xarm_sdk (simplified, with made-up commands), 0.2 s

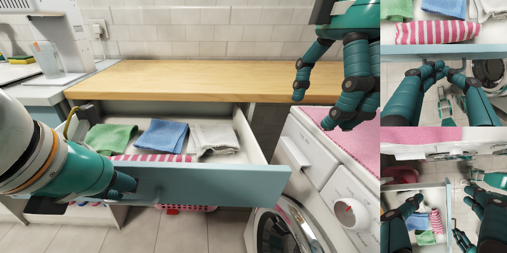R 420 -191 959, -5 0 -100, -100 5 5, 80, tips 0 -49 145, 12 47 147, -12 48 147. L 371 119 827, 45 -13 -88, -14 -99 8, 0, tips 0 4 145, 12 -6 146, -12 -4 146. Base. Head 0 33. Camera 197 0 1064, 84 0 -54, 0 -100 0
right.set_servo_cartesian([420.1, -190.5, 959.3, 177.4, 0.0, -92.6])
right.set_gripper_position(537)
right.move_thumb(0.0, -49.1, 145.2)
right.move_index(11.5, 47.4, 146.8)
right.move_middle(-11.5, 47.9, 146.7)
left.set_servo_cartesian([370.5, 118.6, 826.9, 174.7, -27.8, -5.3])
left.set_gripper_position(0)
left.move_thumb(0.0, 4.0, 144.7)
left.move_index(11.5, -5.8, 146.1)
left.move_middle(-11.5, -3.8, 146.3)
base.move(0.0, 0.0, 0.0)
head.move(0.0, 33.0)

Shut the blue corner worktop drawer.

right.set_servo_cartesian([419.9, -190.1, 959.5, 177.4, 0.0, -92.6])
right.set_gripper_position(541)
right.move_thumb(0.0, -48.7, 145.2)
right.move_index(11.5, 47.5, 146.8)
right.move_middle(-11.5, 48.3, 146.7)
left.set_servo_cartesian([374.5, 117.6, 826.9, 174.8, -27.8, -5.4])
left.set_gripper_position(4)
left.move_thumb(0.0, 2.1, 143.7)
left.move_index(11.5, -5.1, 146.4)
left.move_middle(-11.5, -1.5, 145.4)
base.move(0.1, 0.0, 0.0)
